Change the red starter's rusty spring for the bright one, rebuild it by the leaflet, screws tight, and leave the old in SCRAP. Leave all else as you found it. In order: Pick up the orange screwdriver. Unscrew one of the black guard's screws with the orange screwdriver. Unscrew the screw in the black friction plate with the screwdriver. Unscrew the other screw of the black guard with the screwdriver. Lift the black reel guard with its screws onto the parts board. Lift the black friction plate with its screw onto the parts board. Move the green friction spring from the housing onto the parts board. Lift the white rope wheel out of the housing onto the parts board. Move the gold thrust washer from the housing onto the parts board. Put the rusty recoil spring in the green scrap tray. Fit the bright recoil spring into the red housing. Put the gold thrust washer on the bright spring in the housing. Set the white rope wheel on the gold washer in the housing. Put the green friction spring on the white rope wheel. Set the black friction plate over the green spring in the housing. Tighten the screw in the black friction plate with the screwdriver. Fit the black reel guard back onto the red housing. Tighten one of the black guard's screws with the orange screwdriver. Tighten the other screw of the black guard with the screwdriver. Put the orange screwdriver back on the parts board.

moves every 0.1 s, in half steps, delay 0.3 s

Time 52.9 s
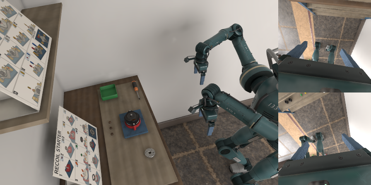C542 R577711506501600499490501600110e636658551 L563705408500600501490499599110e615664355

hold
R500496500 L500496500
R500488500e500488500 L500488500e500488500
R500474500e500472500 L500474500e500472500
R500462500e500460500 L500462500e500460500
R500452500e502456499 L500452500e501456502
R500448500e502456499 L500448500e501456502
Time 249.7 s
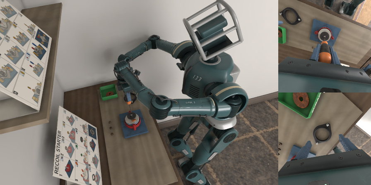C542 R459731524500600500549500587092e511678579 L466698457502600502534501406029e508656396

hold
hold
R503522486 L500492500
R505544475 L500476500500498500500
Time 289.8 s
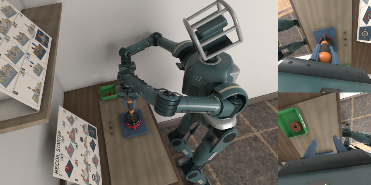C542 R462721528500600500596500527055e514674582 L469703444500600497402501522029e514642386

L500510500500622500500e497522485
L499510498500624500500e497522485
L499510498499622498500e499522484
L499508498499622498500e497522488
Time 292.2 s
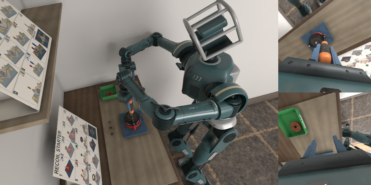C542 R462722528500600500596500527055e514675582 L469704444503600499442501418029e510658383

L499498498
L499490498500492500500
L499486498500452500500
L500490500500406500500e502490499
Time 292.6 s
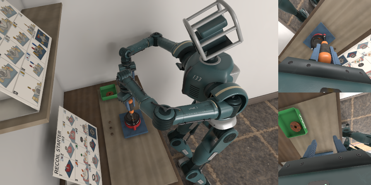C542 R462721528500600500596500527055e514675582 L469704444503600498432501426029e510658384

L500496500500384500500e504486495
L500500500500380500500
L500500500500380500500
L502500499500378500500e503494493
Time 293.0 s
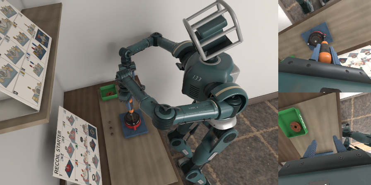C542 R462721528500600500596500527055e514675582 L469702443503600500471501404029e510657383

L502500499500378500500
L501500502500378500500e506484494
L501500502500378500500
L500500500500376500500
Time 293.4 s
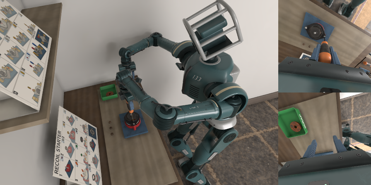C542 R462722528500600500596500527055e514675582 L469702443503600502556501417029e511655382

L500500500500376500500e505484497
L501500502500378500500
L501498502500380500500
L500500500500380500500e503480505
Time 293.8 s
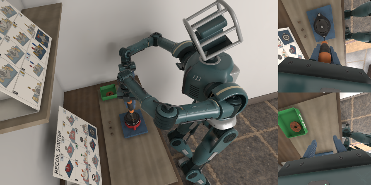C542 R462722528500600500596500527055e514675582 L469702443500600504600500491029e512653380

L498500501500378500500
L501500502500378500500
L501498502500378500500e504480509
L500500500500378500500
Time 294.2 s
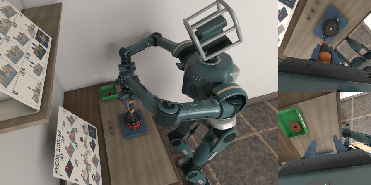C542 R462722528500600500596500527055e514675582 L469702444497600502570500571029e513649381

L498500501498376501500
L498500501498378501500e503478515
L498498501501378502500
L499500498501386502500
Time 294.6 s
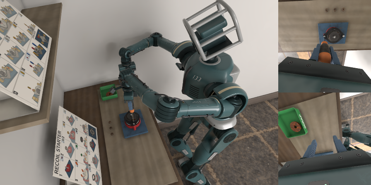C542 R462722528500600500596500527055e514675582 L469702444497600500501500600029e514645383

L500508500500426500500e501490509
L500512500500472500500
L500512500
L500510500500508500500
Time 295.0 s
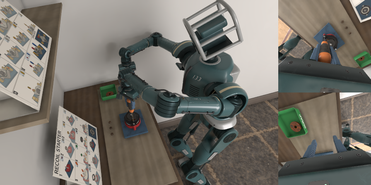C542 R462722528500600500596500527055e514675582 L469702444498600497420500560029e514642385

L500510500500550500500
L500510500500594500500
L500508500502618499500e499520484
L500508500502622499500e500518483
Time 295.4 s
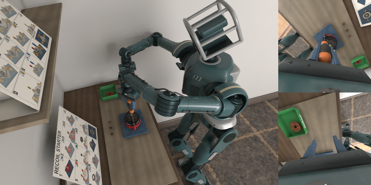C542 R462721528500600500596500527055e514674582 L469703444498600497420501560029e514641386

L500508500500626500500e497522485
L500508500500626500500e497524485
L499508498502624499500e497526485
L499508498502624499500e497524488
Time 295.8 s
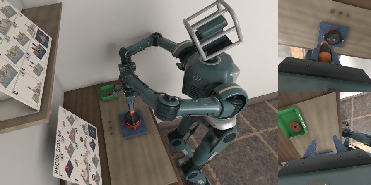C542 R462722528500600500596500527055e514675582 L469704444496600499490501599029e514644383

L499508498500624500500e496524491
L500508500500624500500e495522496
L499508498500624500500e497522495
L499508498500626500500e496520498
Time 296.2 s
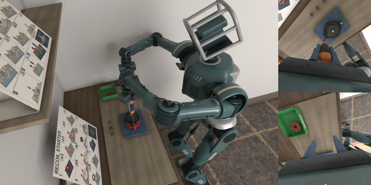C542 R462721528500600500596500527055e514675582 L469704444497600502571501571029e513649381

L499508498500626500500e496520498
L499508498500626500500e496518501
L499508498500624500500e495516503
L499508498500624500500e494516506
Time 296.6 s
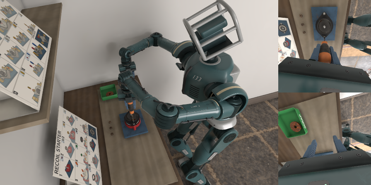C542 R462722528500600500596500527055e514675582 L469704444500600504599501490029e512652380

L497508499500622500500e494512509
L497506499500624500500
L497506499500624500500
L500506500500624500500
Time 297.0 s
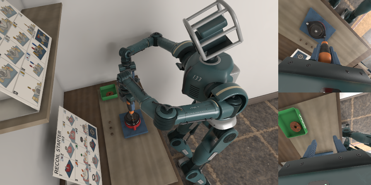C542 R462722528500600500596500527055e514675582 L469704443502600503555501417029e511655381

L500506500500626500500e498508504
L500506500500616500500
L500506500500574500500
L499506498500530500500
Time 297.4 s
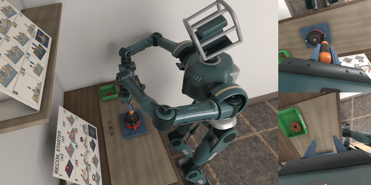C542 R462722528500600500596500527055e514675582 L469704444503600500470501405029e510657383

hold
hold
L500496500
L498488501500492500500
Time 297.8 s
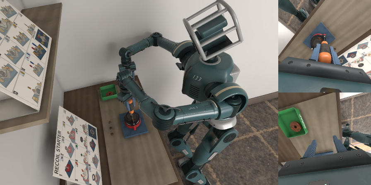C542 R462722528500600500596500527055e514675582 L469704444503600498433501426029e510658383

L499486498500452500500
L499492498500408500500e502488499
L499496498500384500500e504486495
L502498499500378500500
L502500499500378500500
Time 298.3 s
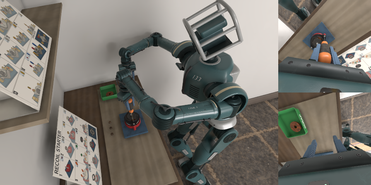C542 R462722528500600500596500527055e514675582 L469703444503600499437501422029e510657384

L502500499500378500500e504488492
L501500502500378500500
L501500502500378500500
L502502499500378500500e506486494
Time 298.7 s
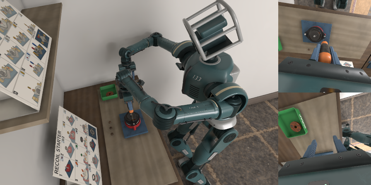C542 R462722528500600500596500527055e514675582 L469702443503600502525501403029e511656382

L500500500500378500500
L501498502500378500500
L501498502500380500500e506480498
L500500500500380500500
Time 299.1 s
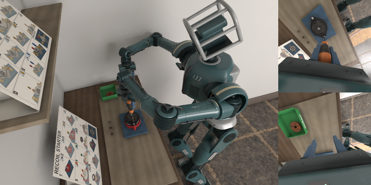C542 R462722528500600500596500527055e514675582 L469702443501600504586501448029e512653381

L500500500500378500500
L501502502500378500500e503480508
L499500503500380500500
L499498503500378500500
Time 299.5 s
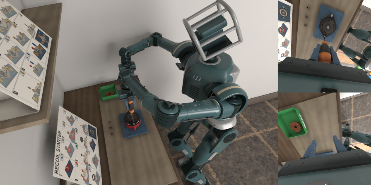C542 R462721528500600500596500527055e514675582 L469702444498600503590501544029e513649380

L498498501501376502500e503476512
L500500500499378503500
L500500500500380500500
L500500500500378500500e504480517
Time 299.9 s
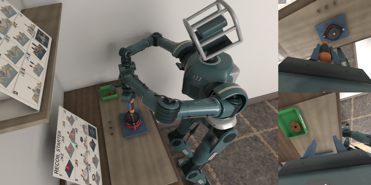C542 R462722528500600500596500527055e514675582 L469702444497600500523500597029e514646382

L497500499500384500500
L498506501500426500500
L500512500500472500500
L501512497
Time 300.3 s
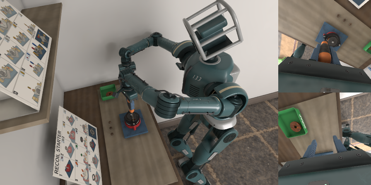C542 R462722528500600500596500527055e514675582 L469702444498600497440501580029e514641385

L500510500500508500500
L500508500500550500500
L500508500500594500500e498512489
L502508499500618500500e499516484
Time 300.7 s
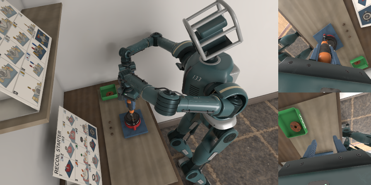C542 R462722528500600500596500527055e514675582 L469703444499600497417501555029e514640386

L502506499500624500500e498522482
L500506500500624500500
L499506498500622500500e497522485
L499506498500622500500
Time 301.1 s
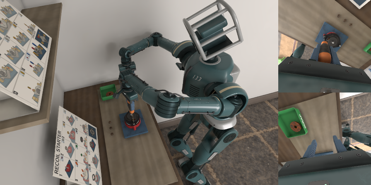C542 R462721528500600500596500527055e514675582 L469704444497600498448501585029e514642384

L499506498500622500500
L499506498500622500500e496520493
L499506498500624500500
L499506498500624500500
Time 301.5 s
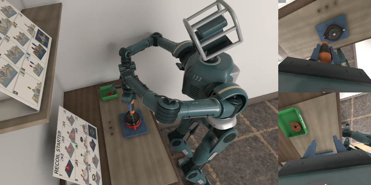C542 R462722528500600500596500527055e514675582 L469704444496600501543501590029e513647381

L499506498500624500500e494520499
L499506498500622500500
L499506498500624500500
L499506498500622500500e494514506
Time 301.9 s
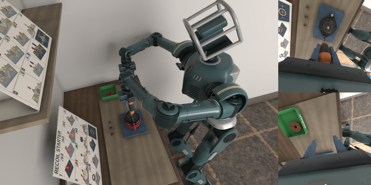C542 R462722528500600500596500527055e514675582 L469704444498600504597501524029e513651380

L498506501500622500500
L498506501498624501500
L500506500498622501500e493508512
L499506498500624500500
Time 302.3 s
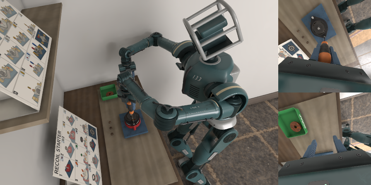C542 R462722528500600500596500527055e514675582 L469704443502600504581501441029e512654380

L497506499500624500500
L498506501500626500500e496508508
L498506501500616500500
L500506500500578500500
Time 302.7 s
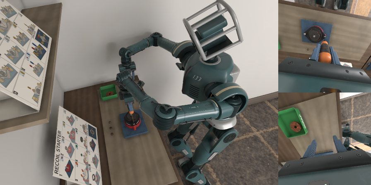C542 R462722528500600500596500527055e514675582 L469704443503600501507501400029e511656382

hold
L500506500500512500500
hold
hold
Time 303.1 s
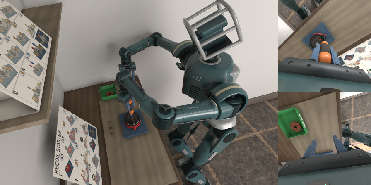C542 R462722528500600500596500527055e514674582 L469704444503600499439501421029e510657384

L500490500
L500476500500498500500
L500464500498462501500
L502464499498420501500e504474502
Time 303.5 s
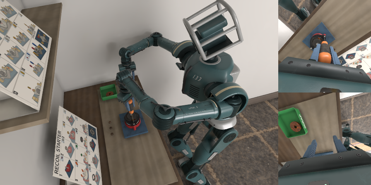C542 R462722528500600500596500527055e514674582 L469704444503600499437501423029e510657384

L501476502500396500500e506476498
L500478500500388500500e507480496
L500476500500386500500e507480496
L500476500500384500500e508478494
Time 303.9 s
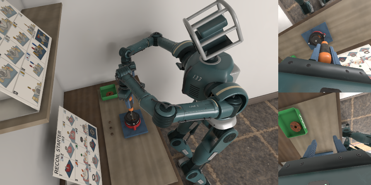C542 R462721528500600500596500527055e514674582 L469698444503600499470500405029e511654384

L498476501500384500500e508476497
L499478506500386500500e509476499
L496486515500386500500e504480509
L494496526500386500500e498482523
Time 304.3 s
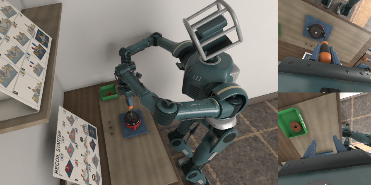C542 R462722528500600500596500527055e514674582 L469693444503600502550501413029e512650383

L491500533500384500500e497482528
L492500534498384501500e498482533
L492500534499386503500e498484533
L491500533501386502500e499484534
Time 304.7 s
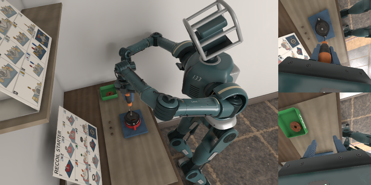C542 R462722528500600500596500527055e514675582 L468691448500600504597500478029e513645385

L491500533503384501500e500482536
L492500532500386500500e501482540
L491498533500386500500e501484545
L491500533500386500500e501486548
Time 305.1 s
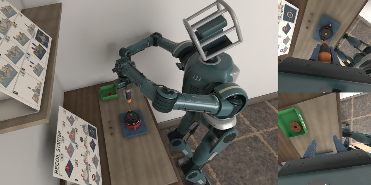C542 R462722528500600500596500527055e514675582 L466691455497600503582501558029e512642392

L491500533501384502500e501490548
L492500532499384503500e502492549
L492500532501384502500e503492551
L491500533500386500500e505496554
